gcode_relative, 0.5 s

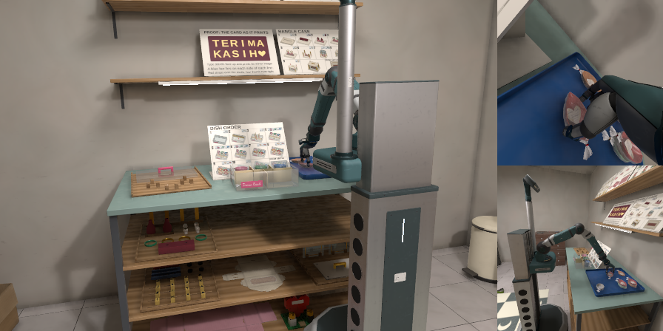R 729 -37 32, 1 -5 -100, 100 -1 1, 40, tips 15 9 125, 15 84 126, 6 44 70. Base. Camera -1102 785 466, 94 -25 -22, -26 -96 -3

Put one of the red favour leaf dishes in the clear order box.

G91 G1 X-13.9 Y13.4 Z63.1 A0.2 B-0.4 C1.0 S24.7
M100 (index) 0.9 -0.5 0.0
